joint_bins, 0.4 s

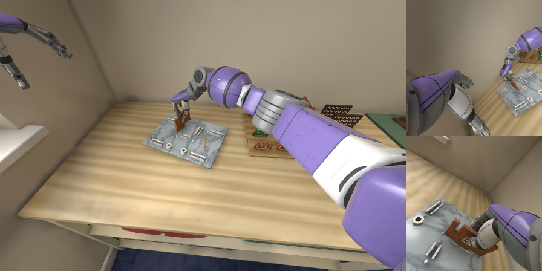R joints 96 27 -65 46 85 -54 -32, 698 -180 90, 2 1 -100, 76 65 2, 3, tips 15 37 124, 24 55 126, 6 56 125, -10 43 56. L joints 106 33 -39 70 82 -80 -21, 650 151 374, 17 -20 -97, -63 74 -26, 96, tips 15 12 123, 21 -106 124, 4 -106 125, -13 -107 122. Torso joints 428. Base. Camera 161 -34 512, 64 -30 -71, -43 -91 0

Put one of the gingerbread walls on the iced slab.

123 126 130 123 130 132 122 0 128 128 128 128 128 128 128 128 128 128 128 128 128 128 128 128 128 128 128 255 128 128 128 128 128 128 128 128 128 128 128 128 128 128 128 128
